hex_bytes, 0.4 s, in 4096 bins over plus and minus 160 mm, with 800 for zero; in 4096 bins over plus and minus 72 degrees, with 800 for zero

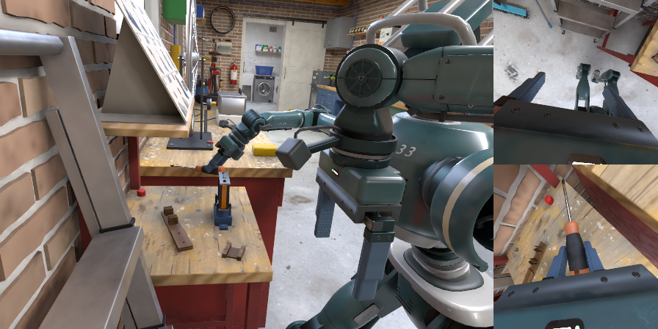R -94 348 976, -61 79 -8, 33 35 88, 33. L 129 217 327, 0 100 0, -14 0 99, 110. Base. Camera 444, 2 32 95, 100 -6 0

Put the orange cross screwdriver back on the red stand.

7A597B9EC80E7AB505FEE800800800800800800000800800800
